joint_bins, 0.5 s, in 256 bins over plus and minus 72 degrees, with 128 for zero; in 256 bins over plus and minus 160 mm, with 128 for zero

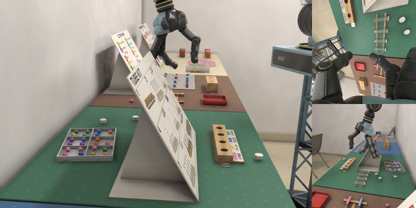R joints 18 27 11 110 -2 62 28, 576 -70 217, -31 9 -95, 78 -54 -30, 49, tips 0 -46 176, 30 123 158, 0 27 178, -30 123 158. Torso joints 498. Base. Camera 1054 1055 402, -31 -91 -27, -95 32 1

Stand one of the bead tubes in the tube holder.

117 142 112 119 135 132 182 39 128 139 126 128 127 129 128 117 124 128 127 129 128 128 128 128
